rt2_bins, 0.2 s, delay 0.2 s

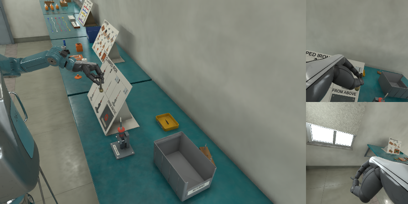R 303 -701 195, 26 -24 -93, -68 -73 0, 0, tips 18 36 106, 19 53 108, 6 45 63. L 466 155 296, 21 -79 -57, -97 -26 0, 0, tips 16 -37 125, 16 -57 126, 7 -44 68. Base. Camera 183 -705 788, 47 69 -56, 84 -54 5

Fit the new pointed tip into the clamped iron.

0 128 128 128 128 128 128 255 128 128 128 128 128 128 128 128 128 128 128 128 128 128 128 254 128 128 128 128 128 128 128 128 128 128 128 128
